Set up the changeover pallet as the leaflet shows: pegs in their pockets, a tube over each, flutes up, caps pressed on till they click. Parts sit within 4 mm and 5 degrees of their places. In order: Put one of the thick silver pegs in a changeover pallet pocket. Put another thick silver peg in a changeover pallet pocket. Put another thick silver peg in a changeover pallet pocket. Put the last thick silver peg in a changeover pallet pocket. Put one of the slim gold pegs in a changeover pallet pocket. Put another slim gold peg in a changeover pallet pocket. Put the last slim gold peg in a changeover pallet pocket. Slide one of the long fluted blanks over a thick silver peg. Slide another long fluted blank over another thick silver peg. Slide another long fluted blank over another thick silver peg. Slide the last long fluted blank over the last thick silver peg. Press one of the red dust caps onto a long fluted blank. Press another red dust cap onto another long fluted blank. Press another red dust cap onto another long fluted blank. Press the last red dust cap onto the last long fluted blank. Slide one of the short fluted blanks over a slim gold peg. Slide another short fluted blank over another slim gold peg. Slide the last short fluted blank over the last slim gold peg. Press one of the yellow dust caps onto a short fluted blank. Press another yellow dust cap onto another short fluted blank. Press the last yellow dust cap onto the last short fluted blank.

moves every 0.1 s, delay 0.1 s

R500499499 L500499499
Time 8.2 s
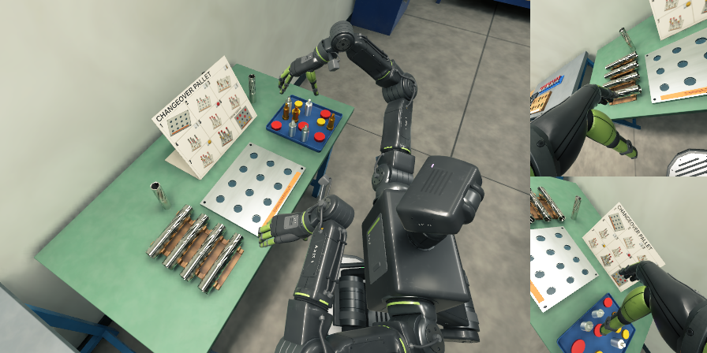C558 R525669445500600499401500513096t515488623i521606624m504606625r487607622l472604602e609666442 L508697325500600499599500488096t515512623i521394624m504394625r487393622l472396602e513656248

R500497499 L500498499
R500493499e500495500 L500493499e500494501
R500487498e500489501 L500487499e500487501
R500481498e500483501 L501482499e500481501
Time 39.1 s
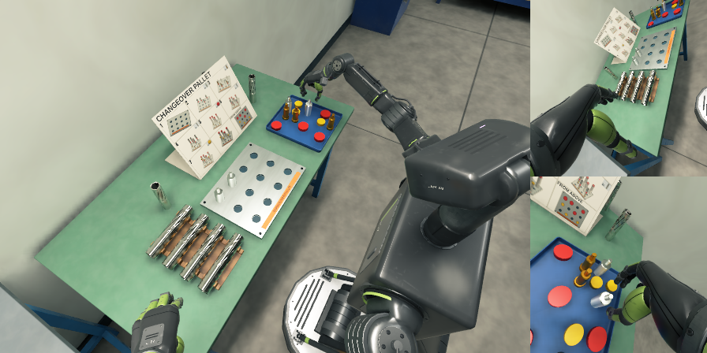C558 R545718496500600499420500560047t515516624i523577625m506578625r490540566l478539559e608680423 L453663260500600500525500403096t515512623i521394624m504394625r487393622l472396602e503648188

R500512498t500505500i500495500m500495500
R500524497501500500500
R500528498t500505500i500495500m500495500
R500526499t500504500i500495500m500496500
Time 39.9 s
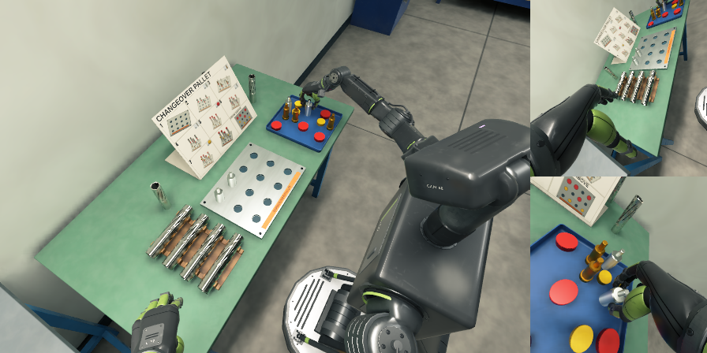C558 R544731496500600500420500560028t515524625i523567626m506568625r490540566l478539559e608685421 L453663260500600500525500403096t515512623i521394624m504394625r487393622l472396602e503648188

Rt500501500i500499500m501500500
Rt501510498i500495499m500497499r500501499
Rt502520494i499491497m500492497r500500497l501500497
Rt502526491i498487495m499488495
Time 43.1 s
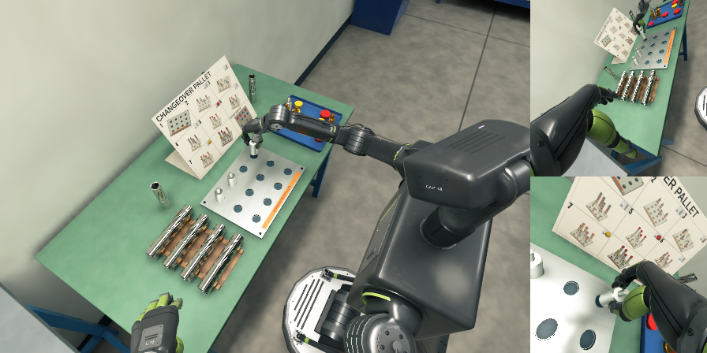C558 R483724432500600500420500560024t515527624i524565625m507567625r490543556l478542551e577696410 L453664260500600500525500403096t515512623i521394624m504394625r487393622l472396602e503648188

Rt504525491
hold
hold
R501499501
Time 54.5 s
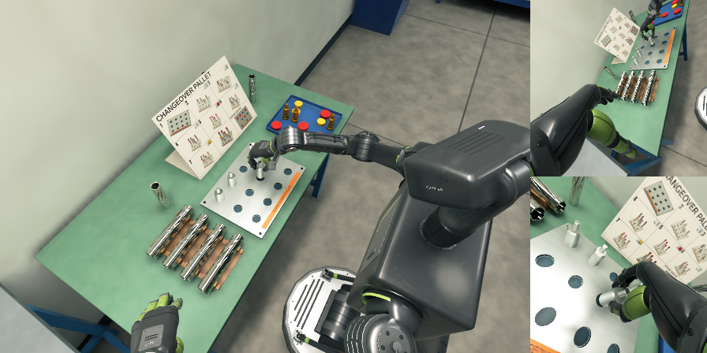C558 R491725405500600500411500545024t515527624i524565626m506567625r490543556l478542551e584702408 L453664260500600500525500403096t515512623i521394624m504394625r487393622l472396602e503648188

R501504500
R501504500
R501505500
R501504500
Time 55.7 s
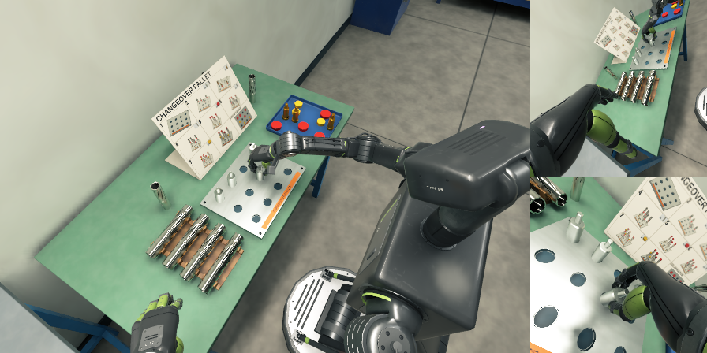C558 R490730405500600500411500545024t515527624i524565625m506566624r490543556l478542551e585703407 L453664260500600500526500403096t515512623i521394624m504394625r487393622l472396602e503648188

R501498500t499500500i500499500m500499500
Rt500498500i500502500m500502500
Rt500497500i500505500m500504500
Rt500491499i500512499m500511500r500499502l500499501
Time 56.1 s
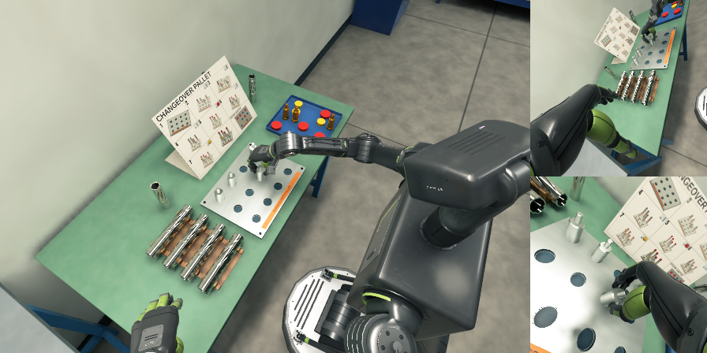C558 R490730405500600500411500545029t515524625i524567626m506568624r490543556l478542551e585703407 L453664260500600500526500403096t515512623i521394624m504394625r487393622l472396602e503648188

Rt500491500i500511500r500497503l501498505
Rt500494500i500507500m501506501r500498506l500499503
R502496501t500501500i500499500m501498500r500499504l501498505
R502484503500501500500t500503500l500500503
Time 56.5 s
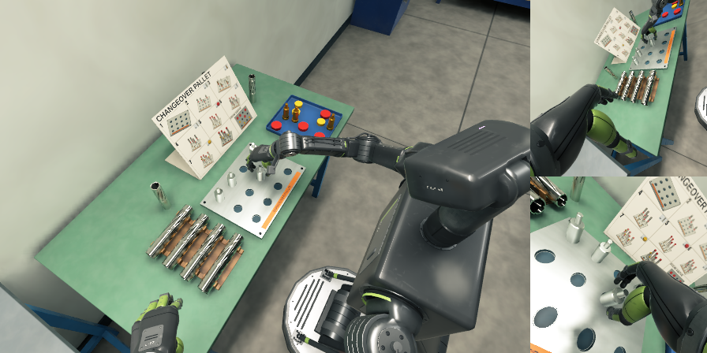C558 R490729405500600500411500545046t515516624i524577625m506577625r490540561l478540555e585702407 L453664260500600500526500403096t515512623i521394624m504394625r487393622l472396602e503648188

R504473508500502500500m500498500r500500502l500500503
R509471523500505500500r500500502l500500502
R514476538500508500500t500501500r500500502
R517482547500511500500r500500502
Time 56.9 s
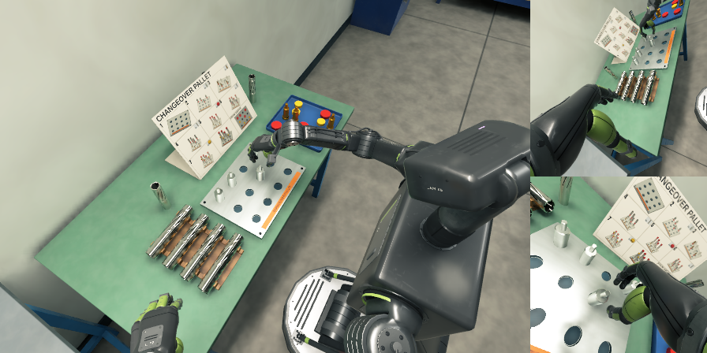C558 R493718414500600500415500552041t515519624i524574625m506575625r490540563l478540558e586698412 L453664260500600500525500403096t515512623i521394624m504394625r487393622l472396602e503648188

R518487549500512500500r500500502l501500501
R518489550500512500500r500500502
R518489550500512500500l500499501
R518489550501512500500
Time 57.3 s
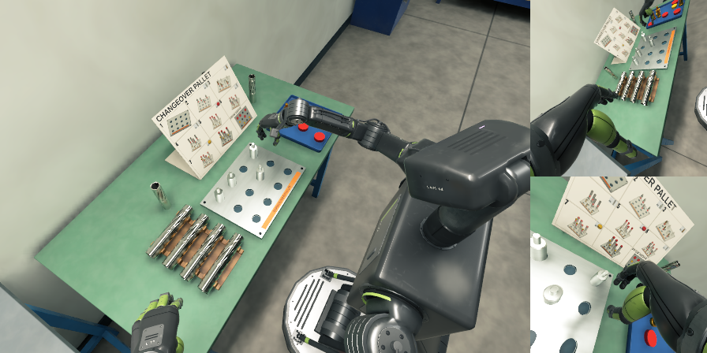C558 R501713436500600499425500567040t515519624i524574625m506575625r490540566l479540559e591693416 L453664260500600500525500403096t515512623i521394624m504394625r487393622l472396602e503648188

R518489550501512500500
R518489549500512500500
R518489550500512500500e503485508
R518489550501511500500
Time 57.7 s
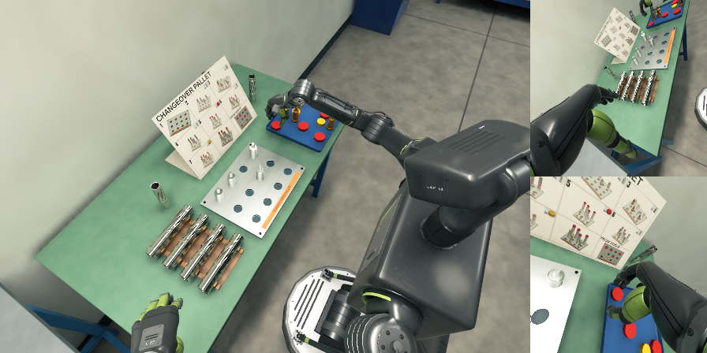C558 R508709458500600499439501579040t515519624i524574625m506575625r490540566l478539560e593687419 L453663260500600500526500403096t515512623i521394624m504394625r487393622l472396602e503648188

R518489550501511500500
R518491549501512500500
R518495548501512500500
R516509543501511500500
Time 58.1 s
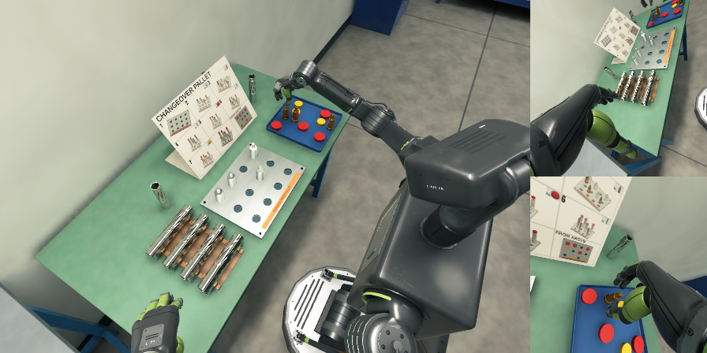C558 R516706480500600499453501588040t515519624i524574625m506575625r490540566l478539560e590681422 L453664260500600500525500403096t515512623i521394624m504394625r487393622l472396602e503648188

R513523535501508500500
R508529520501505500500
R503526507
R501515501
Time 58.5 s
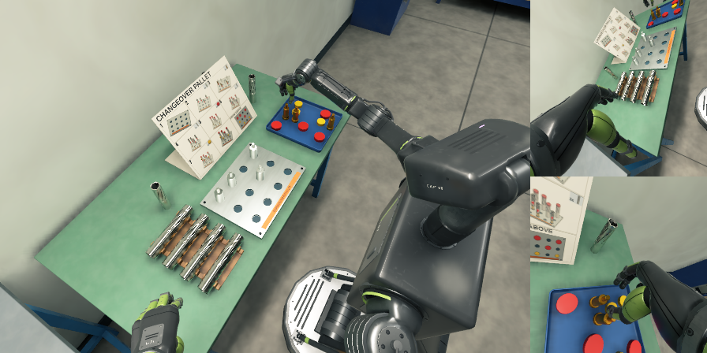C558 R519717490500600499461501592040t515519624i524574625m506575625r490540566l478539560e588682421 L453663260500600500525500403096t515512623i521394624m504394625r487393622l472396602e503648188

hold
hold
hold
R501499499
Rt500501500m500499500
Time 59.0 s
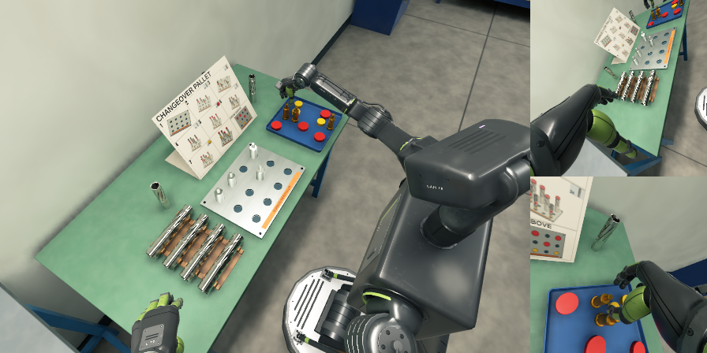C558 R519718490500600500461500592040t515519624i524574625m506575625r490540566l478539560e589683421 L453663260500600500526500403096t515512623i521394624m504394625r487393622l472396602e503648188

R501507499t500505500i500496500m500495500
R500520498
R499528498t500505500i500496500m500495500
R500528499t500504500i500496500m500495500
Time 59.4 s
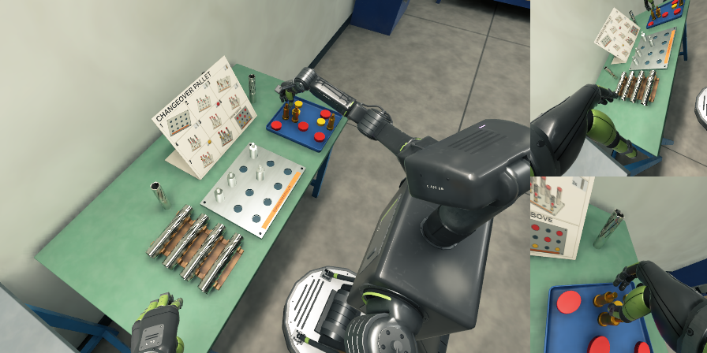C558 R519725490500600500461500592031t515524624i524571625m506570625r490540566l478539560e588686419 L453663260500600500526500403096t515512623i521394624m504394625r487393622l472396602e503648188

R501519499t500504500i500496500m500495500
R501507499t500504500i500496500m500495500
Rt500504500i500496500m500495500
R501499499t500505500i500496500m500495500
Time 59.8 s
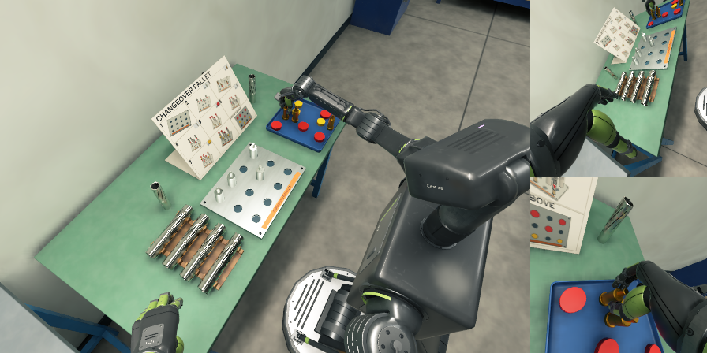C558 R519731490500600500461500592022t515528625i524566625m506564625r490540566l478539560e588687418 L453663260500600500525500403096t515512623i521394624m504394625r487393622l472396602e503648188

Rt500502500i500496500m500500499
R501499500t500499499i500496500m500501499
Rt500502499i499500500m500499499
Rt501513497i499496499m500493499r500500499l501500499
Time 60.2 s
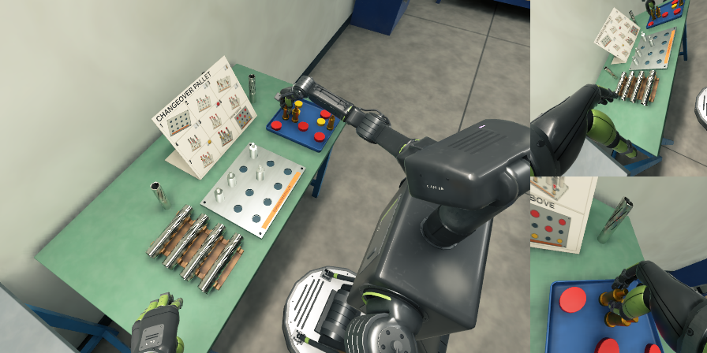C558 R519731490500600500461500592021t515528624i524563625m506564625r490540566l478539560e588687418 L453663260500600500526500403096t515512623i521394624m504394625r487393622l472396602e503648188

Rt502520494i499493497m500490497r500500497l501501497
Rt501517495m499492497
Rt501518494i499492497m499490496r500500497l501500497
Rr500500497l501500498
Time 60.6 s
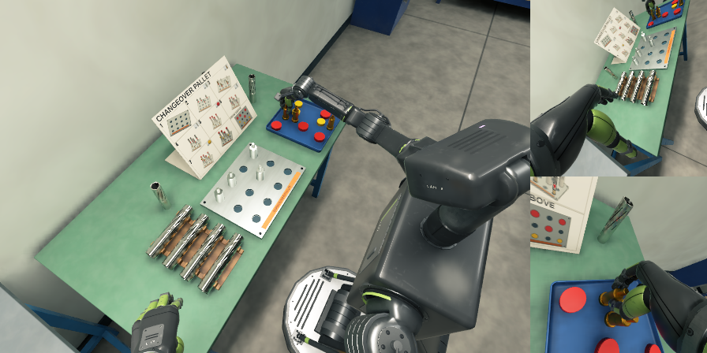C558 R519731490500600500461500592017t516531624i524562625m506563625r490540563l479540557e588687418 L453663260500600500526500403096t515512623i521394624m504394625r487393622l472396602e503648188

R501490500l500500498
R501477500r500500497l500500498
R499462497t501519494i498492498l500500498
R498451493500499500500t501517495r500501497l500501498
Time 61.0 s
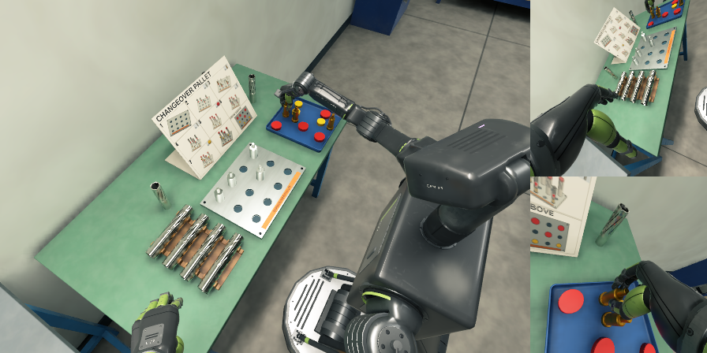C558 R519722489500600500461500592017t516531624i524562625m506563625r490540560l479540554e588685420 L453663260500600500525500403096t515512623i521394624m504394625r487393622l472396602e503648188

R495449486500496500500t501520493i498491497m500489495l500501498e502484508
R491454476500493500500t501522493i498490497m500488495l500501498
R487466466499490500500t501524491i498488496m500487494r500501498
R483478457499488500500l500501499
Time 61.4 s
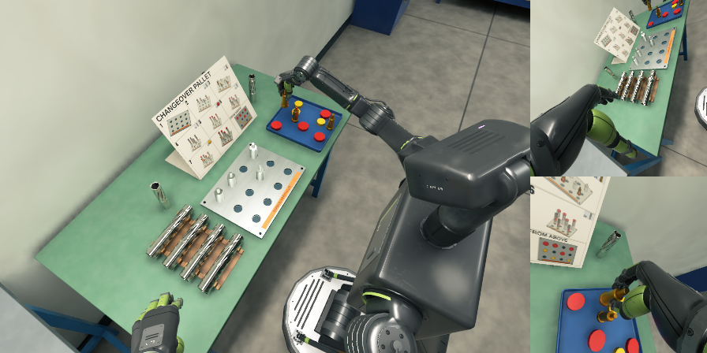C558 R515703480500600501452500588016t516531624i523563625m506563625r490541557l478541552e590680422 L453663260500600500526500403096t515512623i521394624m504394625r487393622l472396602e503648188

R481489452499486500500r499501499
R481496450499485500500r499502499
R481499450499485500500
R480500450499485500500
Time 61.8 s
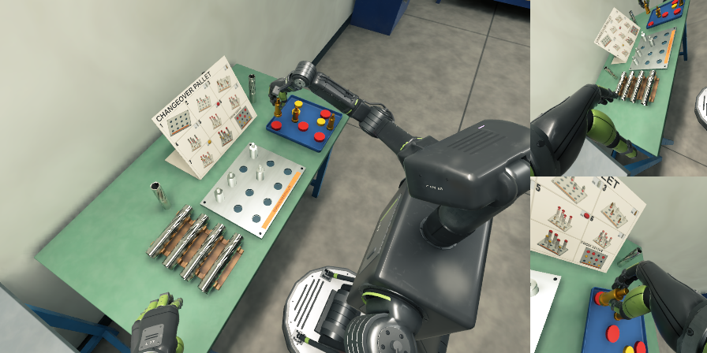C558 R506700459500600500434500576016t516531624i523562625m506563625r490543556l478542551e590684421 L453663260500600500526500403096t515512623i521394624m504394625r487393622l472396602e503648188

R480500450499485500500
R480499450500485500500
R481499451500485500500e489505495
R481499450499485500500e487504494
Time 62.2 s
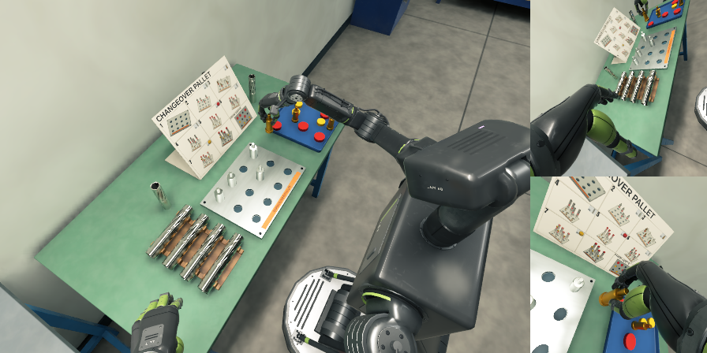C558 R497701437500600501419500559016t516531624i523562625m506563625r490543556l478542551e585687418 L453664260500600500525500403096t515512623i521394624m504394625r487393622l472396602e503648188

R481499451499485501500
R481499450499485501500
R481499451499485500500
R481498451500485500500
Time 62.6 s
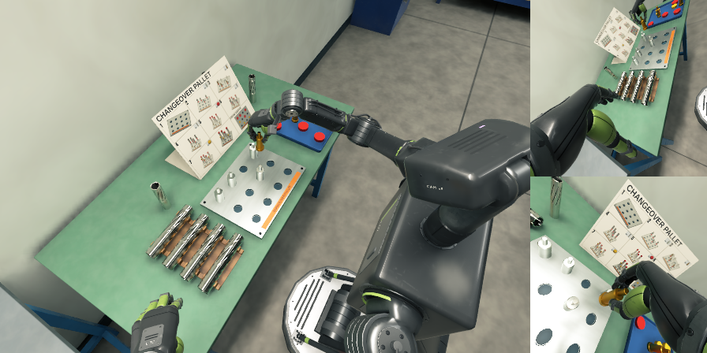C558 R488701415500600500408500539016t516531624i523562625m506563625r490543556l478542551e577689414 L453664260500600500525500403096t515512623i521394624m504394625r487393622l472396602e503648188

R481498451500485500500m499486493
R481498451499485500500
R482499451499486501500
R482501451500486501500
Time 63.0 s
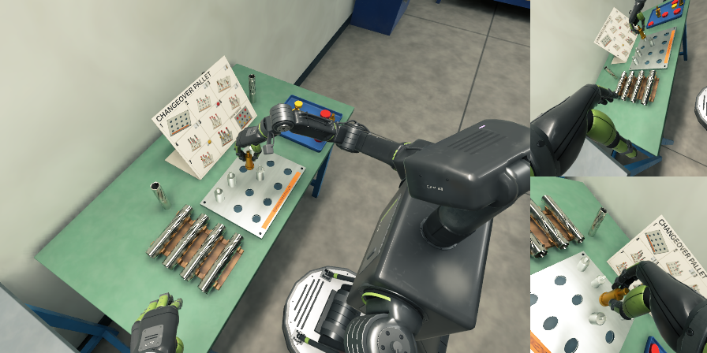C558 R479701393500600500402500517016t516531624i523562625m505562625r490543556l478542551e567691408 L453664260500600500525500403096t515512623i521394624m504394625r487393622l472396602e503648188

R482508454500486500500
R484517458499488500500
R488530466499490501500
R492541476500493501500
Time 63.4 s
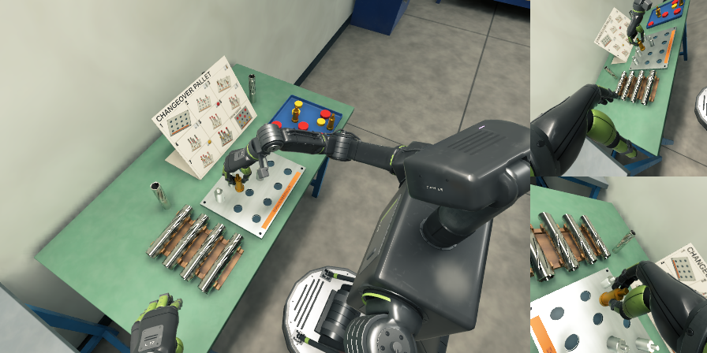C558 R472709375500600500400500499016t516531624i523562625m505562625r490543556l478542551e560694401 L453664260500600500526500403096t515512623i521394624m504394625r487393622l472396602e503648188

R497541487500496500500
R500534494t500524492
R501520499
R501508500
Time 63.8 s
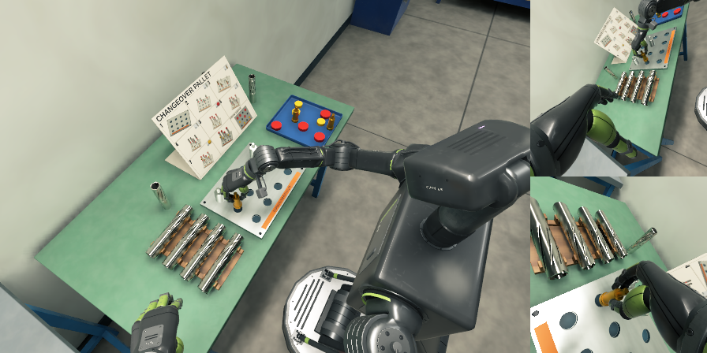C558 R470724371501600500400501495016t515531624i523562625m505562625r490543556l478542551e562700397 L453664260500600500525500403096t515512623i521394624m504394625r487393622l472396602e503648188

R501500500
hold
hold
R501500501
R501502500
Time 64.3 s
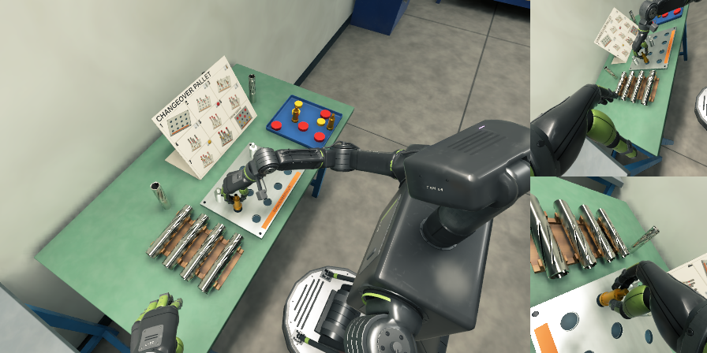C558 R470724371500600500400500495016t515531625i523562625m505562625r490543556l478542551e562701397 L453664260500600500525500403096t515512623i521394624m504394625r487393622l472396602e503648188

R502504500
R502504499
R502504500
R501504500
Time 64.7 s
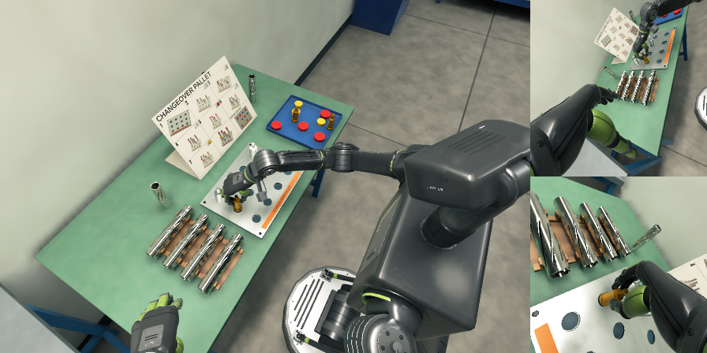C558 R470727371500600500400500495016t515531625i523562625m505562625r490543556l478542551e563702396 L453664260500600500525500403096t515512623i521394624m504394625r487393622l472396602e503648188

R501504500
R501504500
R501504500
R502504500
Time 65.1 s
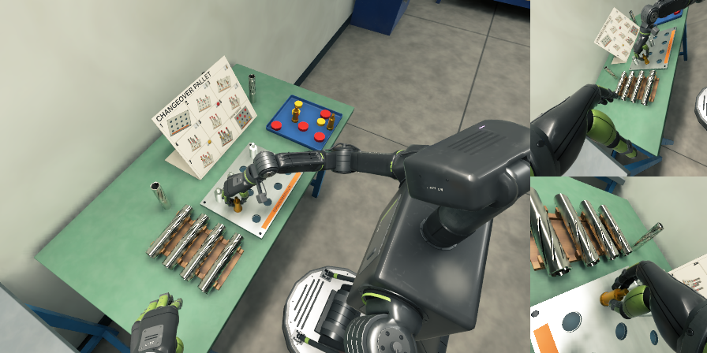C558 R470729371501600500400501495016t515531625i523562625m505562625r490543556l478542551e564703396 L453664260500600500525500403096t515512623i521394624m504394625r487393622l472396602e503648188

R502502500
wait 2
Rt500517494i499493498m500490496
Rt500505499i500498500m500497499
R501498501t500499500i500501500m500501500
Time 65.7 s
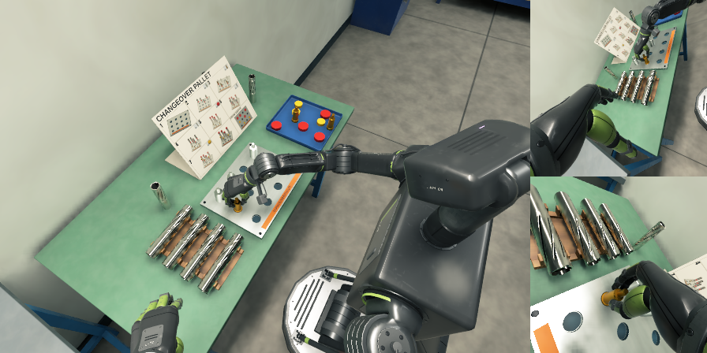C558 R470730370500600500400500495017t515530625i524562625m505563625r490543556l478542551e564703396 L453664260500600500525500403096t515512623i521394624m504394625r487393622l472396602e503648188

Rt500497500i500503500m500503500
Rt500494500i500505500m500505500
Rt500489499i500512500m500511500r500499502l500499501
Rt500495500i500505500m501507500r500498506l501498505
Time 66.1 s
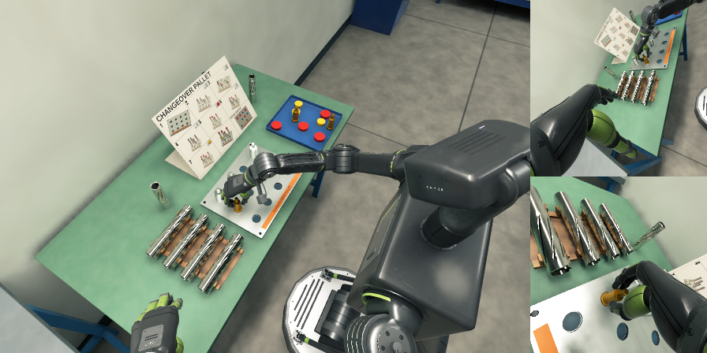C558 R470730371500600500400500495030t515524625i524568625m505569625r490543556l478541551e564703396 L453664260500600500526500403096t515512623i521394624m504394625r487393622l472396602e503648188

R502490501t500495500i500506500m501506500r500498504l500499504
R502477502r500498506l500499503
R506466509500502500500r500499505l501498503
R512461520500504500500l501499503
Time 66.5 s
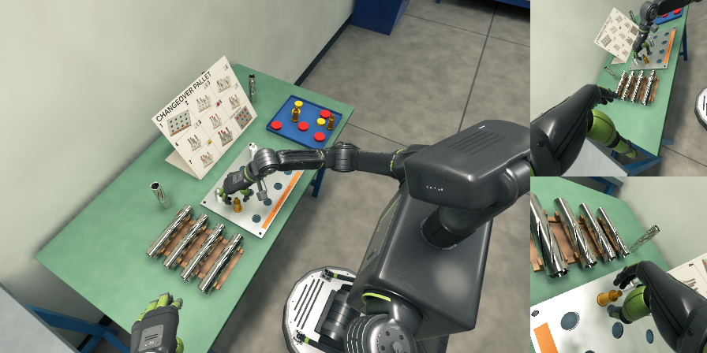C558 R471721372500600500400500496040t515519625i524574625m506575625r490540563l478539556e563700398 L453664260500600500526500403096t515512623i521394624m504394625r487393622l472396602e503648188

R518467533500505500500e510485522
R522482542500507500500r500500501l500500501
R525493547500508500500r500500501l500500501
R526498548500508499500l500500501
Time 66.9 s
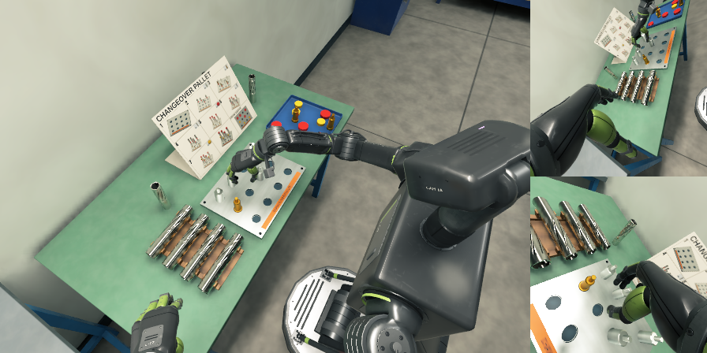C558 R480712389500600500400500506040t515519625i524574625m506575625r490540566l478538558e571696407 L453664260500600500525500403096t515512623i521394624m504394625r487393622l472396602e503648188

R526499548500508500500
R526500547500508500500
R526499548500508500500
R526499548500509500500
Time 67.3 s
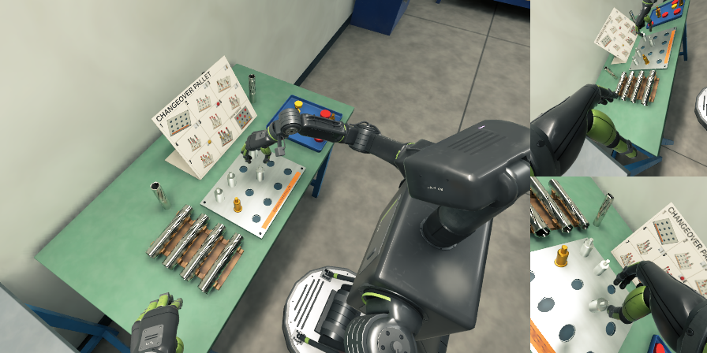C558 R491712410500600500402500519040t515519625i524574625m506575625r490540566l478539559e585694414 L453664260500600500525500403096t515512623i521394624m504394625r487393622l472396602e503648188

R526499549500509500500
R526500548500508500500
R526500549500508500500
R526499548500508500500
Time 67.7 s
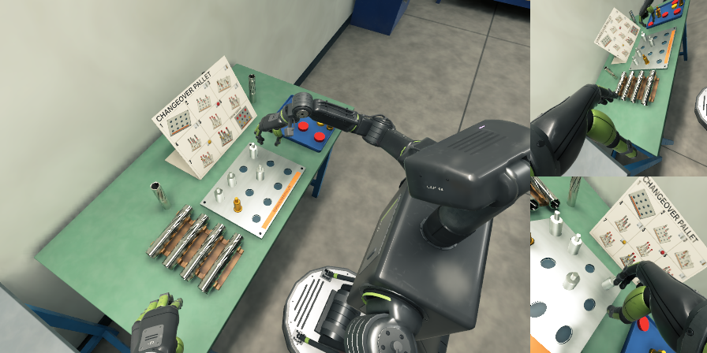C558 R502712432500600500405500531040t515519625i524574625m506575625r490540566l478539559e596690418 L453664260500600500526500403096t515512623i521394624m504394625r487393622l472396602e503648188

R526499547500509500500
R525499548501509500500
R525499548501508500500
R526499547500508500500
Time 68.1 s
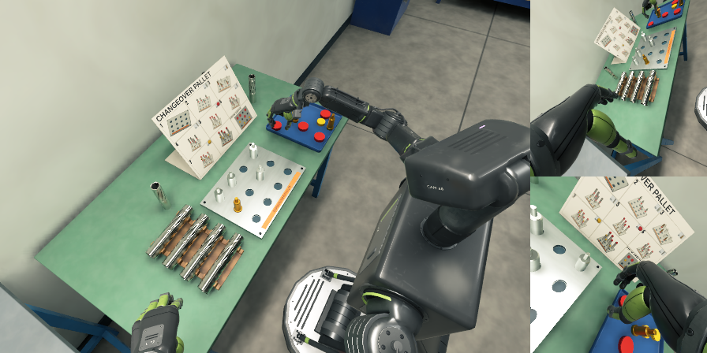C558 R512712452500600500410500543040t515519625i524574625m506575625r490540566l478539559e604686420 L453663260500600500526500403096t515512623i521394624m504394625r487393622l472396602e503648188

R527499548500509500500
R526499547501509500500
R525500548501508500500
R525501547501508500500
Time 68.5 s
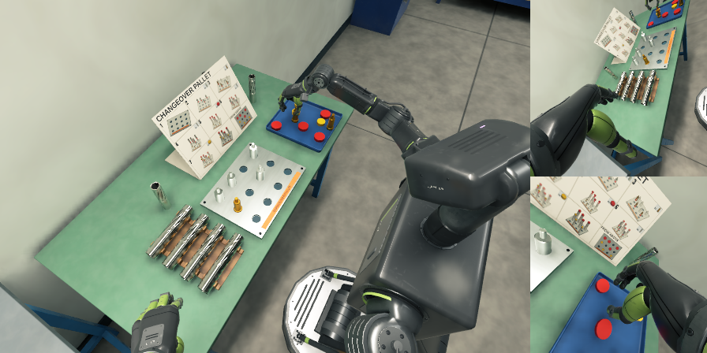C558 R524712474500600500416500554040t515519625i524574625m506575625r490540566l478539559e607682422 L453663260500600500526500403096t515512623i521394624m504394625r487393622l472396602e503648188

R521506538501507500500
R514514524501505500500
R507514511
hold
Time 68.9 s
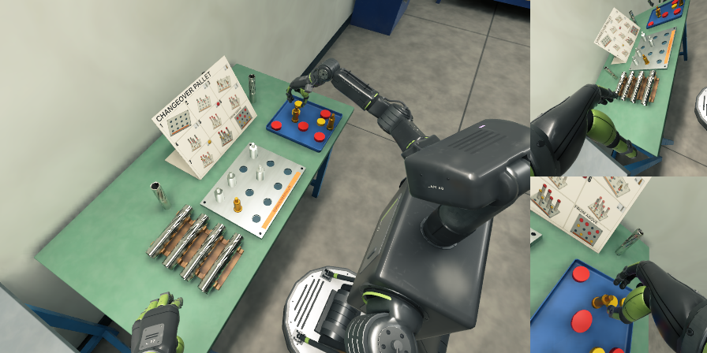C558 R530717486500600500420500560040t515519625i524574625m506575625r490540566l478539559e606682422 L453663260500600500525500403096t515512623i521394624m504394625r487393622l472396602e503648188

R500500500
R500499499
hold
hold
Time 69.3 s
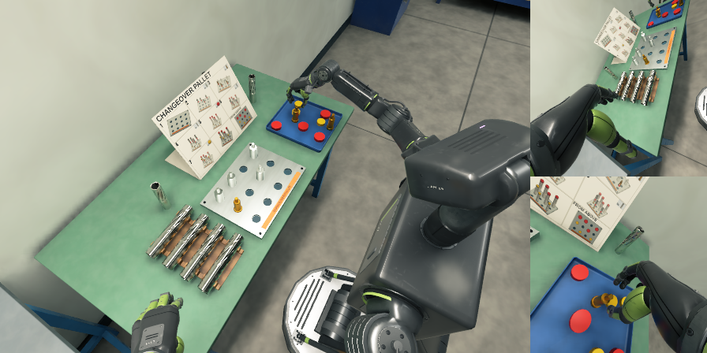C558 R530718486500600501420499560040t515519625i524574625m506575625r490540566l478539559e606682422 L453663260500600500525500403096t515512623i521394624m504394625r487393622l472396602e503648188

hold
R500499498
hold
hold
R501501499t500502500i500499500m500499500
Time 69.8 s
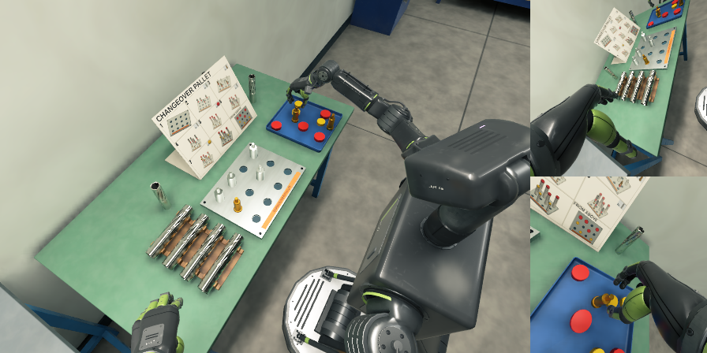C558 R530718485500600501420499560040t515519625i524574625m506575625r490540566l478539559e606682422 L453663260500600500526500403096t515512623i521394624m504394625r487393622l472396602e503648188

R501512499t500506500i500495500m500495500
R501524499499500500500
R500529499t500506500i500495500m500495500
R501525500t500505500i500495500m500495500
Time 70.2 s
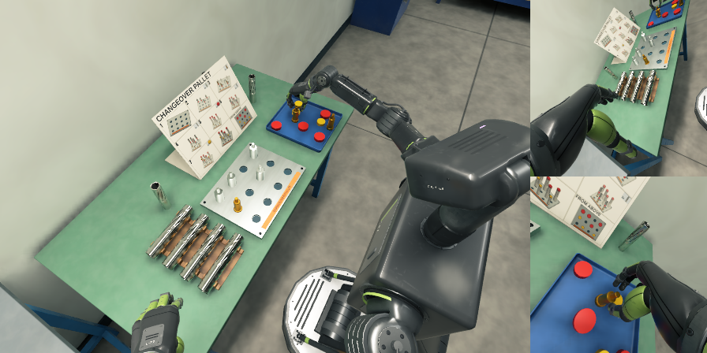C558 R529727485500600499420500560030t515525625i524569625m506570625r490540566l478539559e605685421 L453663260500600500526500403096t515512623i521394624m504394625r487393622l472396602e503648188

R501515500t500505500i500495500m500495500
Rt500505500i500495500m500495500
Rt500505500i500495500m500495500
Rt500500499i500495500m500495500
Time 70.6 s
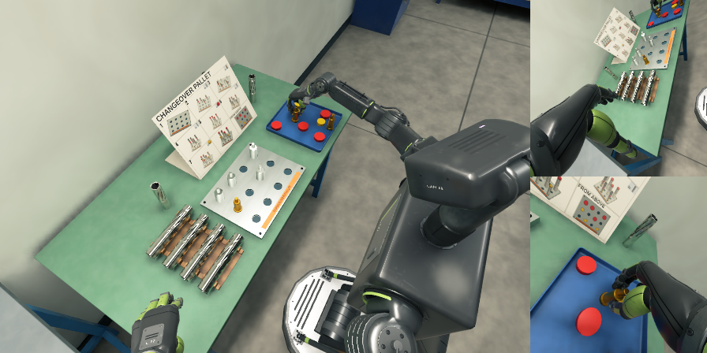C558 R529731485500600500420500560020t515529625i524564626m506565626r490540566l478539559e604687420 L453663260500600500525500403096t515512623i521394624m504394625r487393622l472396602e503648188

Rt500502499i500499499m500499499
Rt501512497i499496499m500496498r500500499l501501499
Rt502523493i499493497m500493496r500500497l501501498
Rt503528490i498488496m499488495l501501497
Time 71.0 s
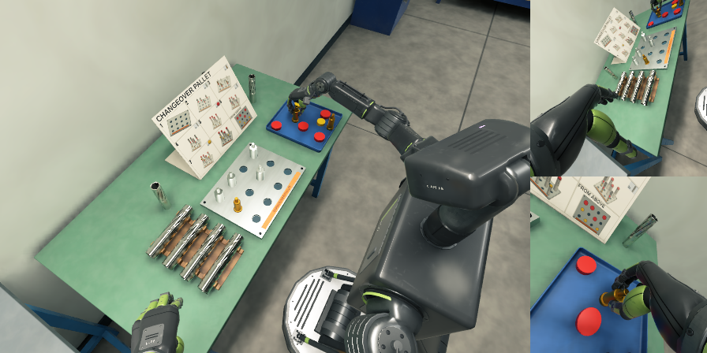C558 R529731485500600500420500560017t515531624i524563625m506564625r490540565l479539558e604687420 L453663260500600500525500403096t515512623i521394624m504394625r487393622l472396602e503648188

Rr500500497
Rm499487495r500500497l500500498
Rt502524491i498488496r500500497l500500498
R501496499r500500497l500500498
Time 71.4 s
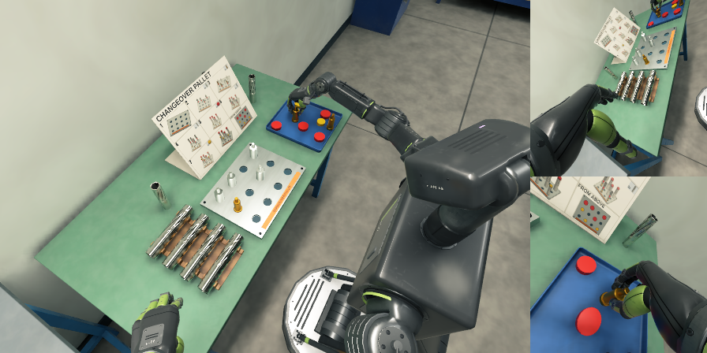C558 R529731485500600500420500560016t515532624i524562625m505564625r490540561l479540555e604687420 L453663260500600500525500403096t515512623i521394624m504394625r487393622l472396602e503648188

R501484499
R500470497m500487494r500501497l500501498
R497458489500498500500
R494456478500496500500
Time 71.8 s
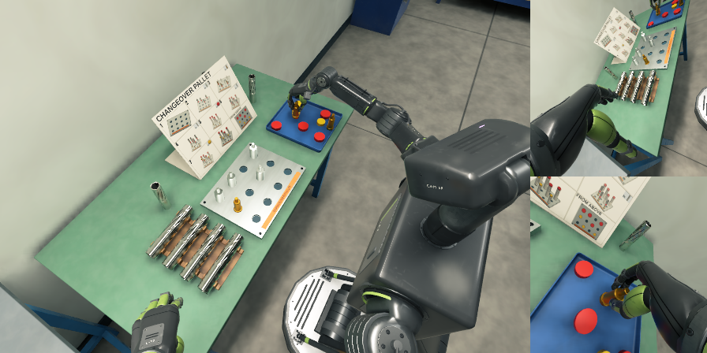C558 R529720483500600500419500559016t515532624i524562625m505564625r490541558l478541553e606683422 L453663260500600500525500403096t515512623i521394624m504394625r487393622l472396602e503648188

R490467464500493500500r500501498l500501498e511491503
R486482453500491500500
R485493448499491500500
R485497446499490500500r500502499
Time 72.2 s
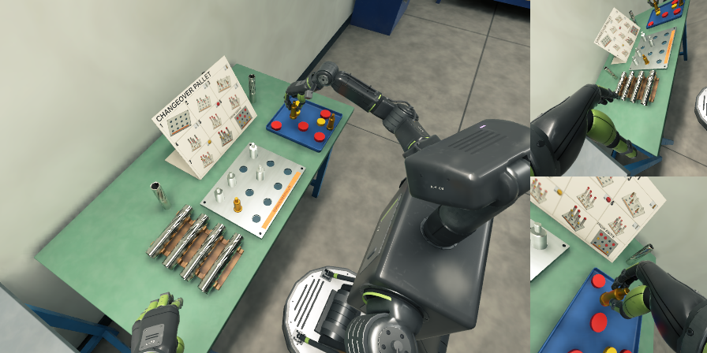C558 R523710465500600500413500550016t515532624i524562625m505564625r490542556l478542551e611682422 L453663260500600500526500403096t515512623i521394624m504394625r487393622l472396602e503648188

R485499446499490500500
R485500446499490500500
R485499446499490500500
R485499447500490500500
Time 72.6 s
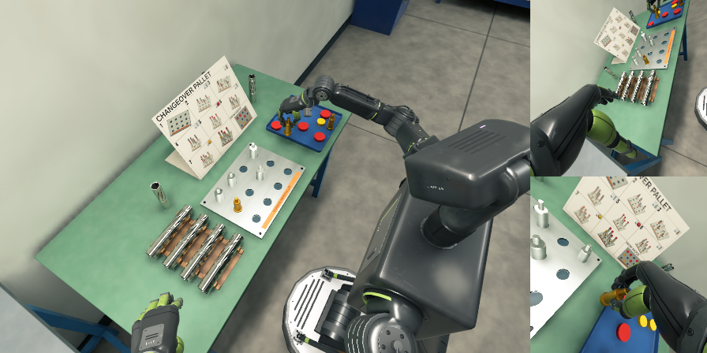C558 R517710442500600500407500536016t515532624i524562625m505564625r490543556l478542551e611685420 L453663260500600500526500403096t515512623i521394624m504394625r487393622l472396602e503648188

R485499447499490500500
R485499447499490500500
R485498447499490501500
R485498448500490501500
